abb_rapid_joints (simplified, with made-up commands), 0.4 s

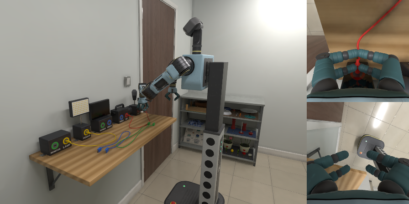R joints 86 73 -111 133 -108 73 43, 332 -245 100, 0 0 -100, -94 -35 0, 33, tips 19 -25 109, 19 24 109, -19 25 109, -19 -25 109. L joints 49 5 -62 67 -136 92 142, 494 9 33, 0 0 -100, -2 100 0, 0, tips 19 5 107, 19 -5 107, -19 -9 106, -19 9 107. Torso joints 847. Base. Camera -340 1280 472, 49 -85 -22, -87 -50 0
T_ROB_R: MoveAbsJ [86.2,72.7,-110.8,132.8,-108.0,72.9,42.6], v10, fine, tool0;
T_ROB_R: g_MoveTo 33.2;
T_ROB_R: Set_thumb [18.6,-25.1,109.3];
T_ROB_R: Set_index [18.6,24.3,109.3];
T_ROB_R: Set_middle [-18.6,25.1,109.4];
T_ROB_R: Set_ring [-18.6,-25.1,109.3];
T_ROB_L: MoveAbsJ [49.0,4.7,-61.7,67.0,-136.3,91.8,142.0], v10, fine, tool0;
T_ROB_L: g_MoveTo 0.0;
T_ROB_L: Set_thumb [18.5,4.9,107.2];
T_ROB_L: Set_index [18.6,-4.6,106.9];
T_ROB_L: Set_middle [-18.6,-9.4,106.5];
T_ROB_L: Set_ring [-18.6,8.5,106.5];
Set_torso [846.7];
Set_base [0.0,0.0,0.0];

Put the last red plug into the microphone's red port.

T_ROB_R: MoveAbsJ [86.1,72.2,-110.8,132.0,-107.6,72.8,42.2], v10, fine, tool0;
T_ROB_R: g_MoveTo 33.0;
T_ROB_R: Set_thumb [18.6,-24.6,109.7];
T_ROB_R: Set_index [18.6,24.9,109.3];
T_ROB_R: Set_middle [-18.6,25.0,109.4];
T_ROB_R: Set_ring [-18.6,-26.1,109.3];
T_ROB_L: MoveAbsJ [51.0,2.5,-61.3,60.8,-135.9,90.1,139.3], v80, fine, tool0;
T_ROB_L: Set_thumb [18.6,-11.1,90.3];
T_ROB_L: Set_index [18.6,16.7,80.8];
T_ROB_L: Set_middle [-18.6,12.6,82.5];
T_ROB_L: Set_ring [-18.6,-12.4,82.8];
Set_base [0.1,0.0,0.0];
